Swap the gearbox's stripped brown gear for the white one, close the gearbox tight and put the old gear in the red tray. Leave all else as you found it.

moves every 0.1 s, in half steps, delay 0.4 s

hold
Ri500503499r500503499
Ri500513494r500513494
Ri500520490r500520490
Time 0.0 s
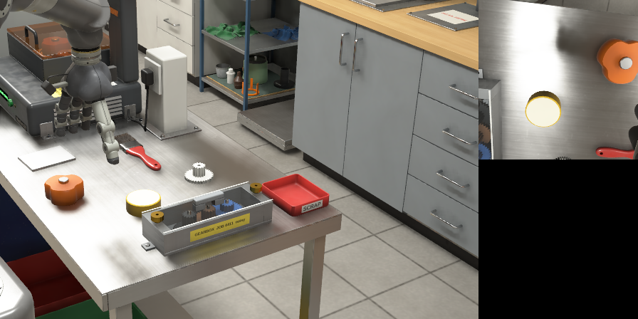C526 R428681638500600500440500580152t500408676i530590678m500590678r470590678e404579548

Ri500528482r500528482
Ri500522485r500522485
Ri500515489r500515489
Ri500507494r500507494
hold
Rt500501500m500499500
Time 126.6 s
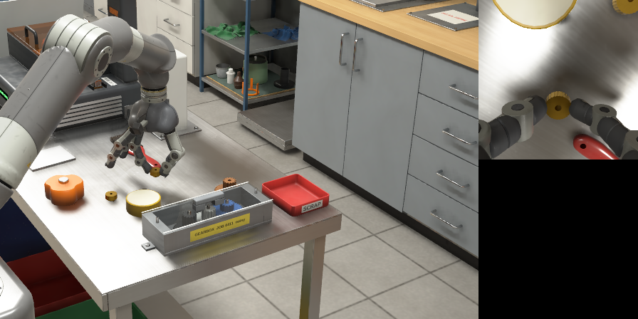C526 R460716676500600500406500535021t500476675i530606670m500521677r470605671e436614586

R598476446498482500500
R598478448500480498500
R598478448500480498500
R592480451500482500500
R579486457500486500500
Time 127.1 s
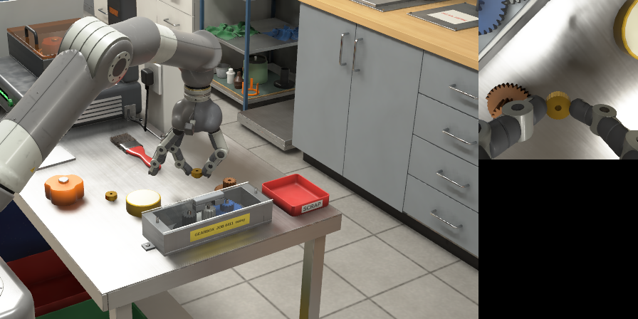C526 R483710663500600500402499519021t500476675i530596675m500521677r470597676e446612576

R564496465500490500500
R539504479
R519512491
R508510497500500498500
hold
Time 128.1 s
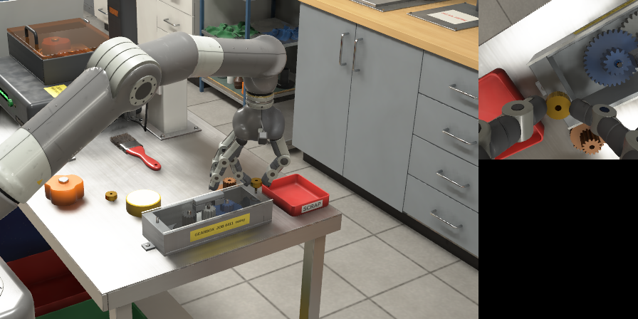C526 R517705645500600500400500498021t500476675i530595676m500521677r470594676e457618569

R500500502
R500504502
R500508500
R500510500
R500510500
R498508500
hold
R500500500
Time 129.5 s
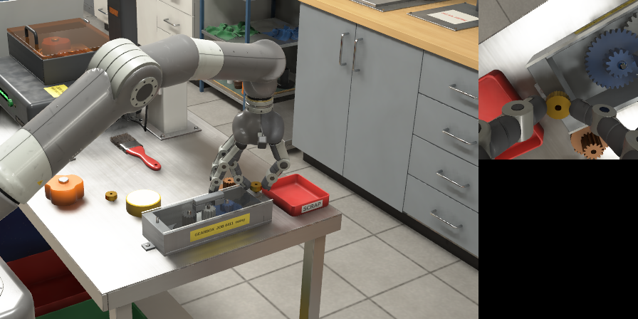C526 R517708645500600500400500498021t500476675i530595676m500521677r470594676e458619569

R500500500500598500500
R500500500500600500500
R500500500500600500500
R500500500500598500500
R500500500500600500500
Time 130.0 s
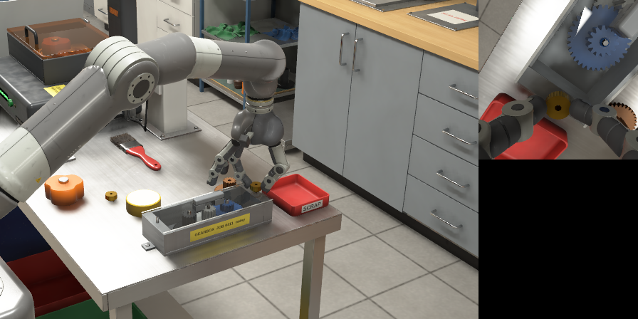C526 R517708645500600500412500547021t500476675i530595676m500521677r470594676e456618570

R500500500500602500500
R500500500500604500500
R500500498500604500500
R500500498500604500500
R500500498500604500500
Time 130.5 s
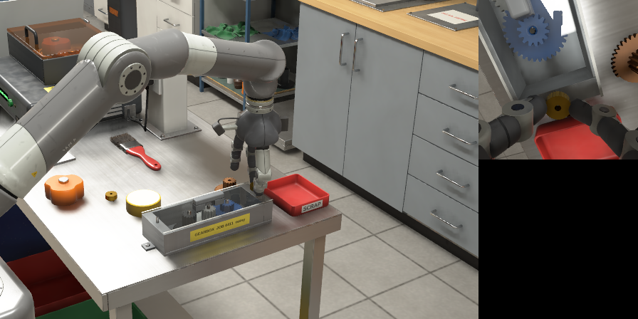C526 R518708645500600500479500598021t500476675i530595676m500521677r470594676e453617574

R500500500500604500500
R500500500500604500500
R500500500500604500500
R498500500500602500500
R498500500500604500500
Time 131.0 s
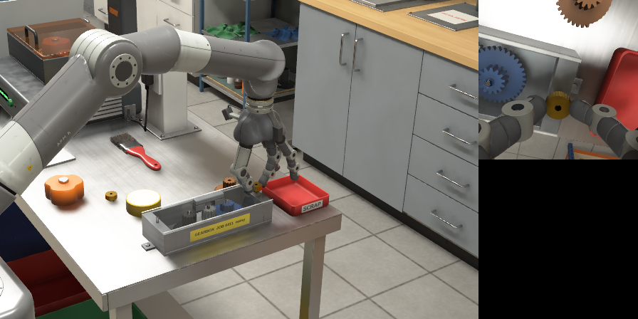C526 R518708645500600500577500563021t500476675i530595676m500521677r470594676e448617578

R500500500500604500500
R500500500500604500500
R500500500500604500500
R500500500500604500500
R500500500500604500500
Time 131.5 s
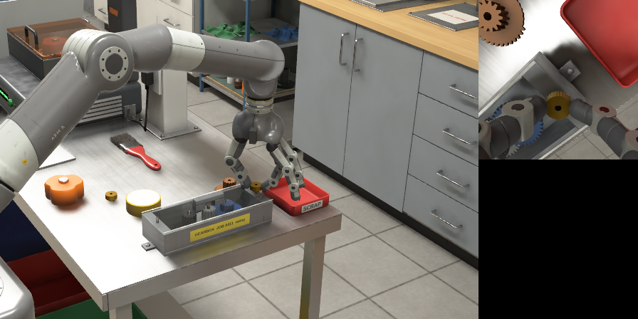C526 R517708645500600500598500479021t500476675i530595676m500521677r470594676e444617582

R500500500500604500500
R500500500500606498500
R500500500500606498500
R500500500500580500500
R500500500500534500500
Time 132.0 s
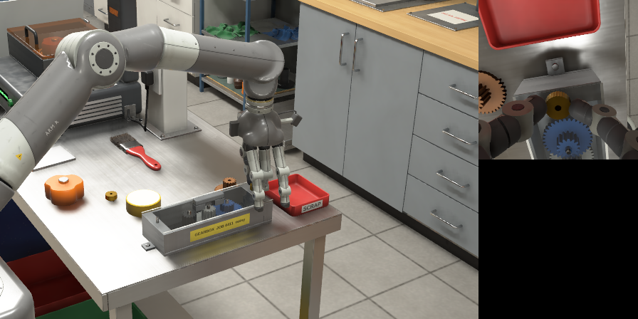C526 R517708645500600500535500406021t500476675i530595676m500521677r470594676e440619587

R500500500500506500500
hold
hold
R500500500500500500500t500504499m500494498
Rt500499500m500501500
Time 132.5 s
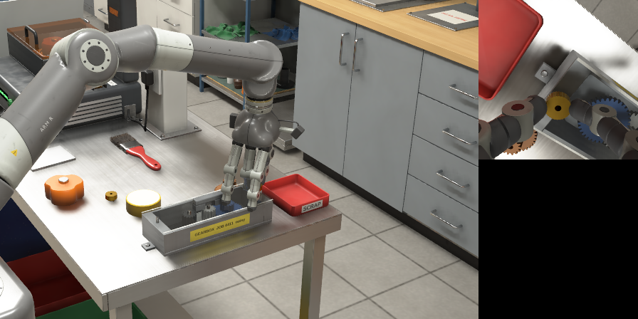C526 R517708645500600500460500408021t500476675i530595676m500521677r470594676e436621591

R500500500500496500500t500498500m500502500
R500500500500492500500t500497500m500503500
R500500500500464500500t500497500
R500500498500424500500i500504498m500502500r500504498
R502500498500402500500
R502498500500396500500i500508496m500501500r500508496
R500498500500394500500t500499500i500515492m500501500r500517491
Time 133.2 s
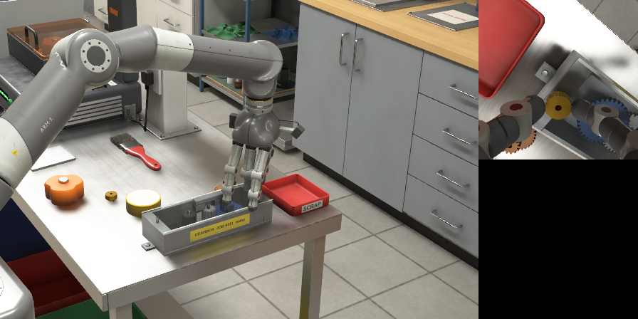C526 R517708645500600500463500407026t500474676i530595676m500523678r470594676e436621591

R500500500500396500500i500516490m500501500r500517491
R500500500500396500500i500516489r500519488
R500500500500394500500i500514490r500512491
R500500500500396500500m500501500r500509493
R500500498500396502500i500506495
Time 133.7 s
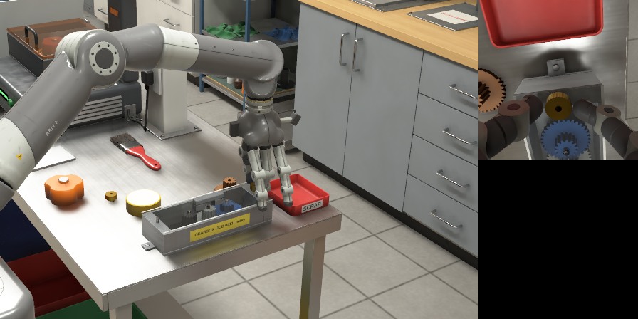C526 R517708645500600500539500408030t500472676i530601673m500525678r470600673e440618587

R500500500500396502500r500503497
R500500500500396500500
R500500500500394500500i500501499
R500500498500394500500
R500500498500396500500
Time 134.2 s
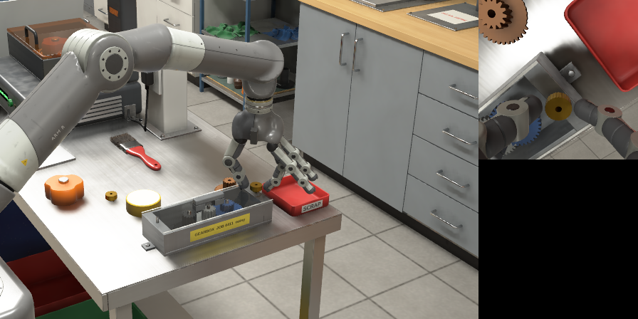C526 R517708645500600500600500494032t500472676i530623658m500526678r470623658e445617582

R500498500500398500500
R500498500500400500500
R500500500500400500500
R500502500500400500500
R500500500500400500500
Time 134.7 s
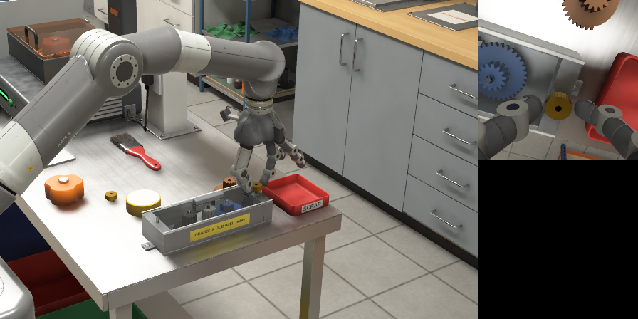C526 R517708645500600500558500582032t500472676i530624657m500527678r470624657e449617577

R500500500500400500500
R500500500500402500500
R500500500498400500500
R500500500500400500500
R500500500500400500500
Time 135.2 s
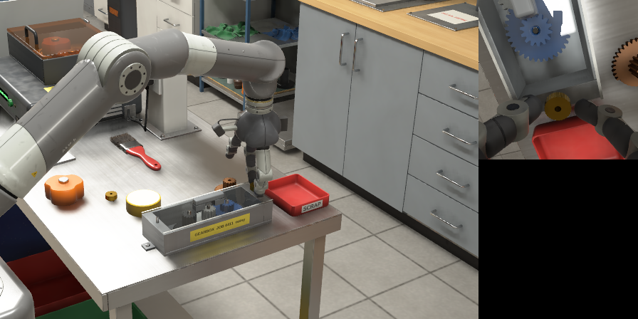C526 R517708645500600500474500597032t500472676i530624657m500527678r470624657e453617573

R502500498500406500500
R500500500500440500500
R500500500500478500500
hold
R500500500
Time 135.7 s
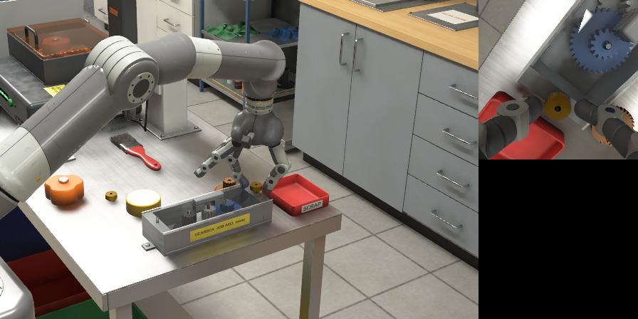C526 R517708645500600500406500534032t500472676i530624657m500527678r470624657e456618570

Rt500503500m500497500
Rt500505500m500490500
hold
R500500500500502500500t500505500m500495500
Rt500501500
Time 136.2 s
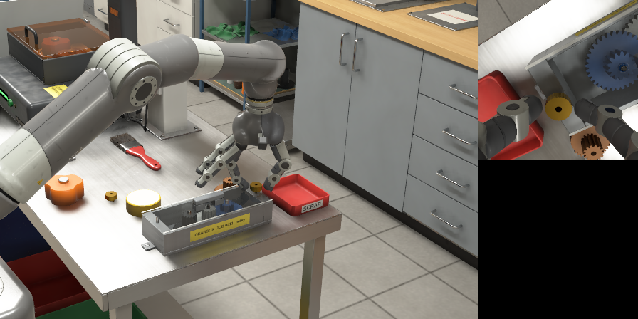C526 R517708645500600500400500498032t500472676i530624657m500527678r470624657e457619569

R502500500500504500500t500505498i500497503m500493497r500497503
R500500500500512500500t500507497i500493506m500487495r500493506
R500500500500546500500t500508497m500486495r500493506
R500500500500582500500t500509497i500492506m500486495r500492506
R500498500500598500500i500492506m500486495r500492506
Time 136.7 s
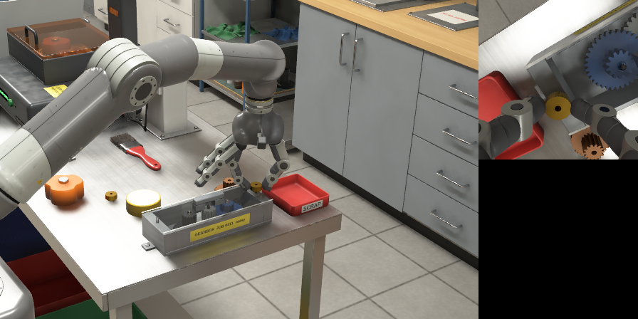C526 R517708645500600500400500499024t500475676i530624657m500522679r470624657e457619569

R500498500500600500500i500492506r500492506
R500498500500600500500i500492505r500492505
R500498498500600500500i500492505r500492505
R500500500500600500500i500492505r500492505
R500500500500600498500i500492505r500492505
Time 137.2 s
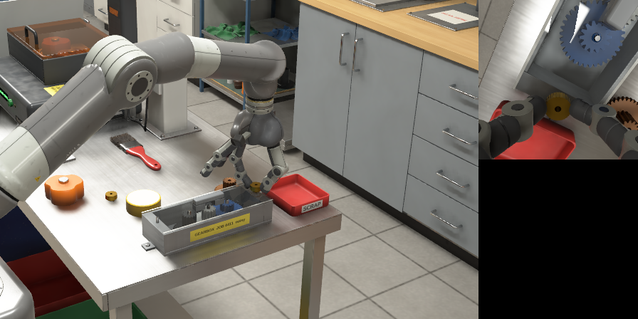C526 R517708645500600500413500550021t500476675i530615665m500521678r470615665e455618571

R500498498500600498500i500493504r500492504
R500498498500600500500
R500500500500600502500
R500500498500602500500i500498501r500496501
R500498498500604500500
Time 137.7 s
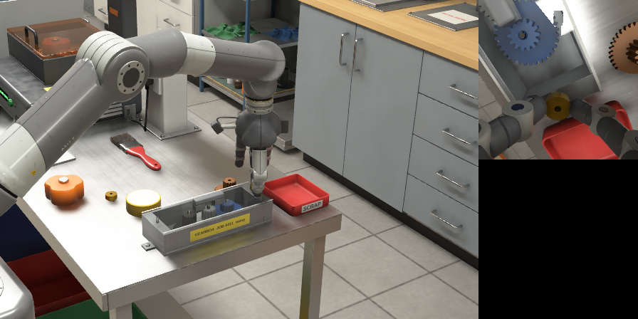C526 R517708645500600500501500600021t500476675i530602673m500521678r470602673e452617575

R500498500500606500500
R500500500500606500500
R500498500500604500500
R500498500500604500500
R500500500500606500500
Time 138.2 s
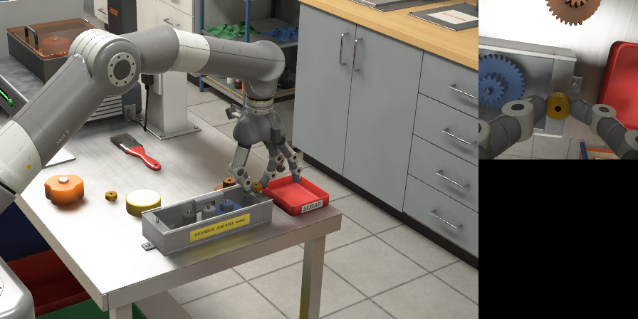C526 R518708645500600500584500554021t500476675i530598675m500521678r470594676e448617579

R500498500500606500500
R500498500500604500500
R500500500500604500500
R500498500500606500500
R500498500500606500500
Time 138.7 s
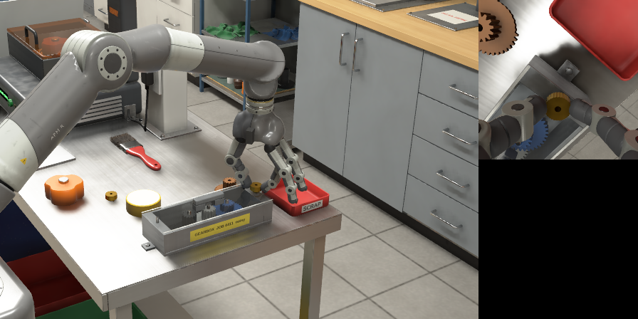C526 R518708645500600500590500457021t500476676i530598676m500521678r470594676e443618584

R500500500500604498500
R500498500500604498500
R500498500500592500500
R500500500500552500500
hold
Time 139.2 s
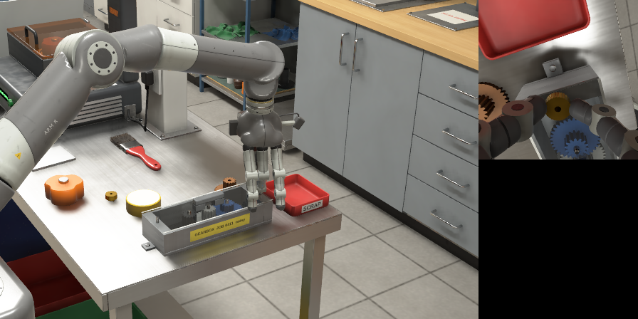C526 R517708645500600500511500401021t500476675i530598676m500521678r470594676e439620588

hold
Rt500507498m500487496
R500498500500498500500t500503499m500494498
R500498500500494500500t500499500m500501500
R500500500500484500500t500498500m500502500
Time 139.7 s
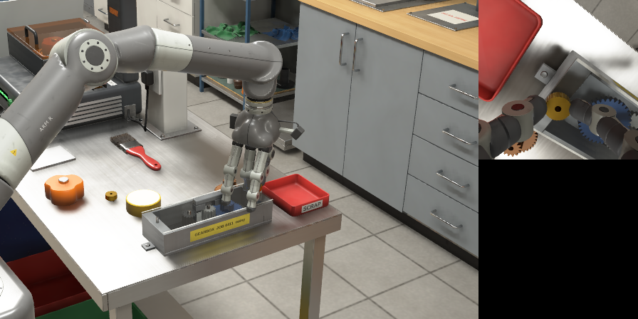C526 R517709645500600500460500409021t500476675i530598676m500521678r470594676e436621592

R500500500500448500500t500497500m500503500
R500500500500412502500t500496500m500503500
R500498498500398502500t500497500i500503498m500503500r500504498
R502498498500396500500i500512493r500513494
R500498500500394500500i500516490r500520489
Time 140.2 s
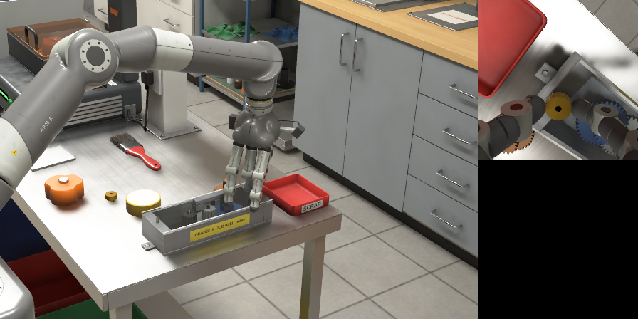C526 R517708645500600500465500406025t500475676i530598676m500523678r470594676e436621592

R498500500500394500500i500516490r500517490
R500502500500396500500i500515489r500515490
R500500500500396500500i500511491r500511492
R500498500500394500500i500508493r500509493
R500500498500394502500
